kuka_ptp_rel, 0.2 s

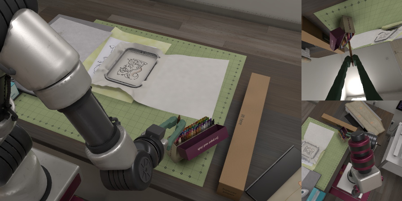R joints 85 15 0 139 87 62 -151, 297 -341 196, 88 -8 -46, 9 100 1, 5. Torso joints 212. Camera -180 -476 808, 63 27 -73, 39 -92 0

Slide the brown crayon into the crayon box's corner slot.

PTP_REL {A1 -0.01, A2 0.81, A3 0.02, A4 0.25, A5 0.89, A6 0.00, A7 -1.71}
GRIP(3.4)
